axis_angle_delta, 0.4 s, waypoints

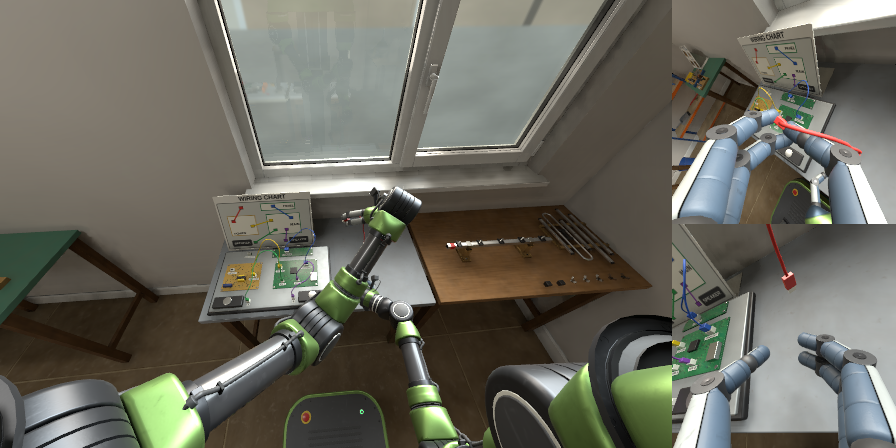R 534 -124 838, 80 19 -57, -2 -94 -34, 30, tips 0 -24 145, 12 23 146, -12 23 146. L 604 -86 1129, 42 68 -60, 36 -74 -57, 0, tips 0 7 143, 12 -14 148, -12 4 141. Base. Camera 112 -8 1668, 67 -5 -74, -7 -100 0

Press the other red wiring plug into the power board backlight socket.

right position: 2.2 -0.3 0.4; rotation: 0.02 0.97 0.22 11.9; gripper: 3.1; thumb: 0.0 -0.1 0.0; index: 0.0 0.0 0.0; middle: 0.0 0.0 0.0
left position: 0.0 0.0 -0.1; thumb: 0.0 -2.4 -1.5; index: 0.0 2.9 -1.4; middle: 0.0 1.1 -0.7
base: 0.0 0.1 0.0
